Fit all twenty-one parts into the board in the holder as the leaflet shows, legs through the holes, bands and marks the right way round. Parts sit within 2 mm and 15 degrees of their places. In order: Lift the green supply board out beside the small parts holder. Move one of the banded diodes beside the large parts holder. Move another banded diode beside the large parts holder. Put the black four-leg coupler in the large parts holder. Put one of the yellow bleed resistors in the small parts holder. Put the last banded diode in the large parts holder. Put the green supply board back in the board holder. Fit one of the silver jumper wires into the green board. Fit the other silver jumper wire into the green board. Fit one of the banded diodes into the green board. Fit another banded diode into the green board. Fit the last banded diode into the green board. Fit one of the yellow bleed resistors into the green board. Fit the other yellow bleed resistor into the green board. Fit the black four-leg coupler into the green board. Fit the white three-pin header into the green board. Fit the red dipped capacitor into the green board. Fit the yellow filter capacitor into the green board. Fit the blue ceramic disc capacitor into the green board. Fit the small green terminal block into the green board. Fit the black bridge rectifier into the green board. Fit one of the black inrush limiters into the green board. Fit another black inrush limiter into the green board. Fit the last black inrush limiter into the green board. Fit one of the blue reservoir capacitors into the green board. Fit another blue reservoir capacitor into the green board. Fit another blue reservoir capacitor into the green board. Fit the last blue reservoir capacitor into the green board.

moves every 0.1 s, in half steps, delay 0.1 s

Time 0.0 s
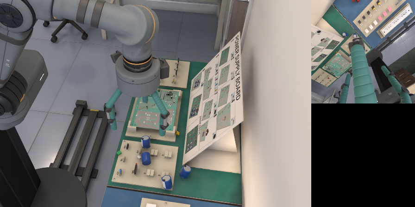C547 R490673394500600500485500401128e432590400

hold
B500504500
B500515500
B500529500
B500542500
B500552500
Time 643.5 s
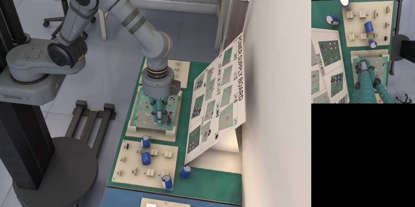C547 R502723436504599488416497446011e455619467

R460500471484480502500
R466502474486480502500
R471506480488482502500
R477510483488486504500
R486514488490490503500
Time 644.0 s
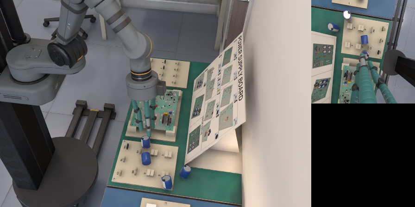C547 R493724429507597476427489432034e447615469

R493520495494494501500
R496524499498496500500
R498522500
R500516500
hold
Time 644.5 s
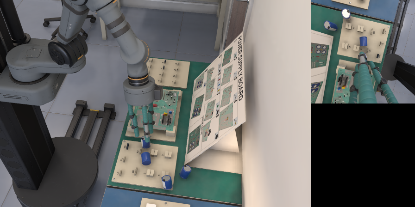C547 R491729428508596473431486429042e449616469

hold
hold
hold
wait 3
R500502500498500500500
R502502498496500503500
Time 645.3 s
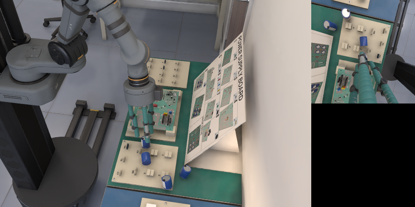C547 R491730428508596473431486429042e450616468

R502504498496500503500
R500508498
R500508498
R500508498
R501508496
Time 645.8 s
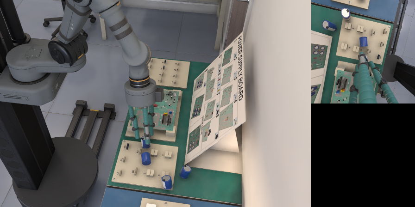C547 R491732427507595471431483430042e452617469

R501510496
hold
R500502500
hold
hold
hold
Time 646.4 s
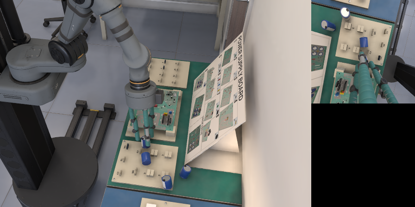C547 R491733427507595471431483430042e453618468

R500500500500500500484
hold
hold
hold
hold
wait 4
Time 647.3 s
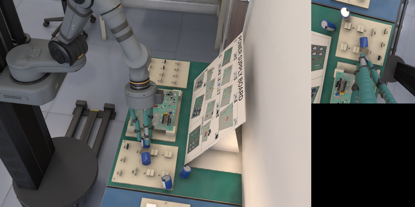C547 R491733427507595471431483430029e453618468

R500500500500500500496
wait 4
R500500498
R500498498
R501496496
R501494496
R502492498
R500490500
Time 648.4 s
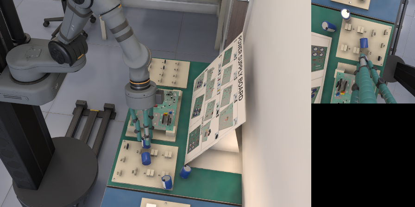C547 R492732426507595471431484430029e452618467

R500486500498498502500
R500482500500496502500
R500480502503490504500
R501478506503482506500
R502480512503476508500
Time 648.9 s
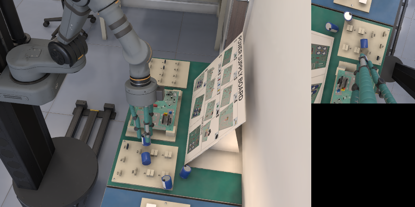C547 R492728426506596471434482427029e450616468

R504482516503472510500
R505486520504468512500
R505492522506468511500
R507494523505466509500
R506496525505464509500
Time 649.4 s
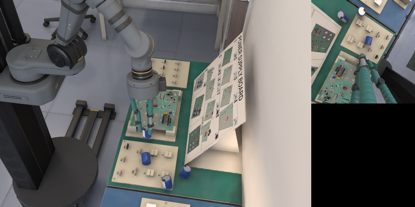C547 R493724431505597476458480411029e448615469

R506498525505464509500
R506500527507466507500
R508502527507466507500
R506502527505464507500
R508500527505464507500
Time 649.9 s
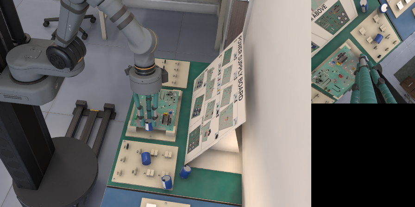C547 R494723438504598483492483402029e448615468

R506500527507466507500
R506500525507464507500
R507500525507464505500
R508500527507466505500
R506500527506466503500
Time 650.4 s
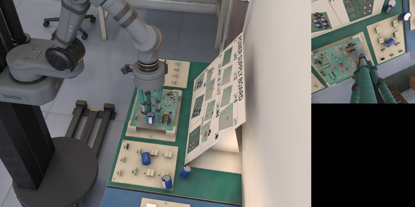C547 R496723446502599489527489404029e449615468

R506500525506464503500
R505500524506464503500
R505500522505466503500
R505500520505470503500
R504500518506474503500
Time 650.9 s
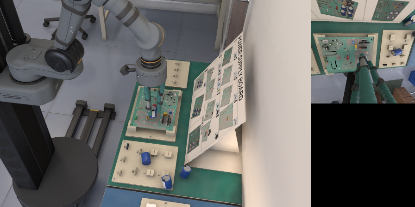C547 R497723452501600495558495419029e449615468

R504500514506476501500
R501500510504478501500
R501500508504482499500
R501502504502486500500
R500506502502490500500
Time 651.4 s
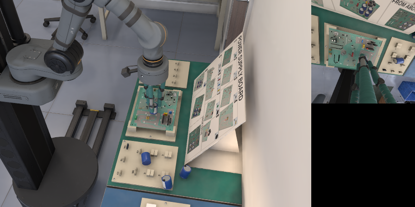C547 R498723456500600499575499433029e450616467

R500510502
R500512500500498500500
R500508500
R500504500
hold
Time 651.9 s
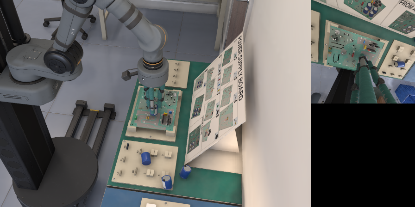C547 R498726456500600500578500437029e451616466

hold
hold
R500502498
R500504498500502500500
R498504498
R500504500
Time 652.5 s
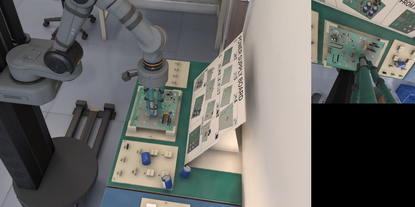C547 R498727456500600500577500437029e452616466

R500502500
hold
hold
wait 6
R500500500502500500500
hold
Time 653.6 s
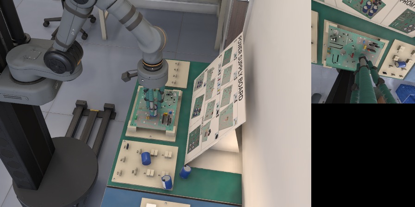C547 R498727456500600500577500437029e452616466

R500502500
hold
R500502500
R500504500
hold
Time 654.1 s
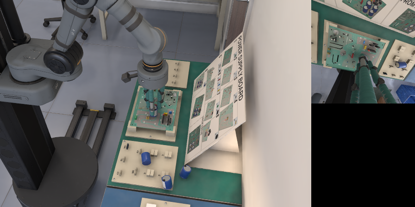C547 R498728456500600501577500437029e452617466

R500504500
hold
hold
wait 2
R500500500500500500510
R500500500500500500506
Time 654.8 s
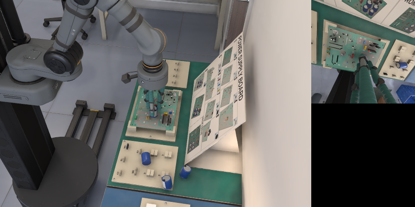C547 R498728456500600501577500437029e453617466

hold
hold
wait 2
R500498500
R500494500
R500492500
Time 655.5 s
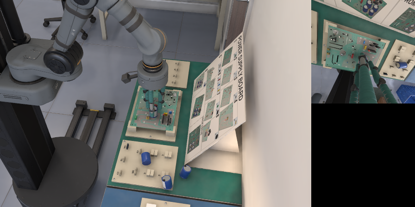C547 R498728456500600501577500437035e453617466

R500490500
R500486500500502502500
R502482500498504502500
R507482495498510502500
R515484490498516502507
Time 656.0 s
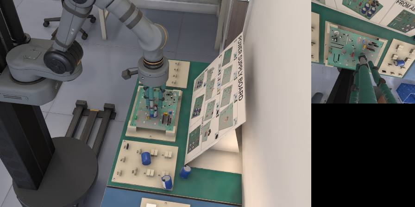C547 R498724456499600500576501435035e451616466

R526490482498522502500
R535494477499526504500
R543496472499528504500
R548498467497530505500
R548500467495532505500
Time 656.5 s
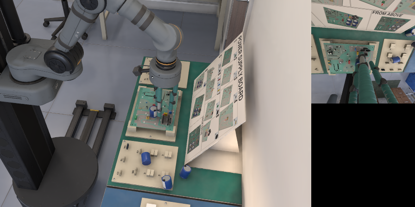C547 R507722450496600499558502419042e458620464

R548502467494530503500
R546502469496528503500
R541500472496526503500
R535500475496522501500
R532500480496520501500
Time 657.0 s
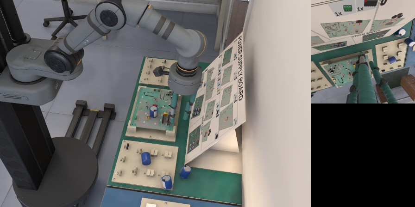C547 R520722442491600497534500406042e471630460

R526498482496518501500
R520500487496516501500
R513500490496512501500
R509500495498510500500
R506500497498508500500
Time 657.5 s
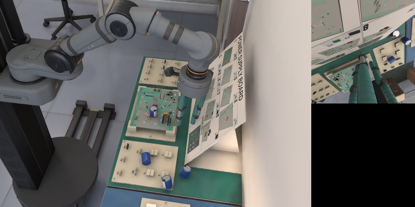C547 R525722438489599495519498402042e477637458

R504500497
R502500500500502500500
hold
hold
B500499500
B500492500
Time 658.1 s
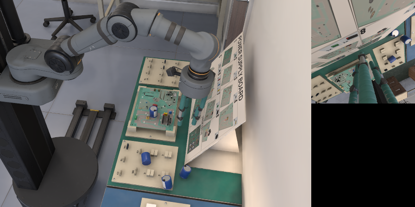C547 R526722438488599495516497401042e479639458

B500478500
B500462500
B499450500
B499445500
B500445500
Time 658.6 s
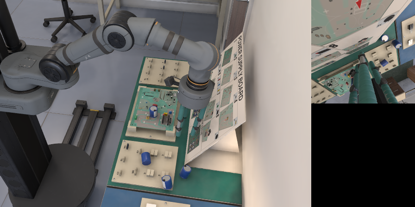C547 R524722424488599495516497401042e476639443

B500450500
B500460500
B500473500
B500489500
hold
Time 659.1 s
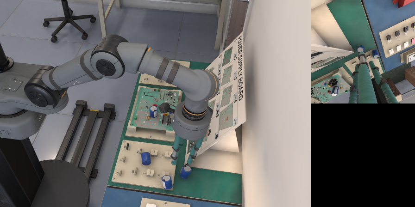C547 R520722398489599496516498401042e472639418

hold
R512500500 B500499500
R524502495
R529516494
R524530499
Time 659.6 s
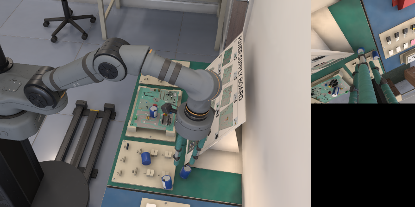C547 R522722398488599495516497401042e474642418

R514532500
R506530497
R502522498
R500516500
R500508500
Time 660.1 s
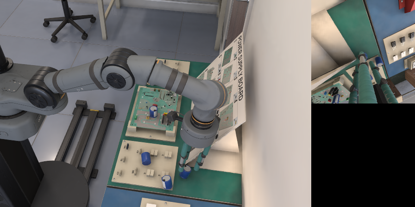C547 R526730398488599495516497401042e478648417

hold
hold
hold
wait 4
R500502498498498500500
R499504496
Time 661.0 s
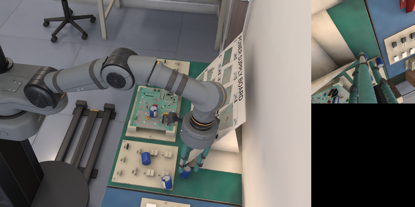C547 R526731398488599495516497401042e478648417

R500508498
R500510498
R500510500
R498508500
R498508500
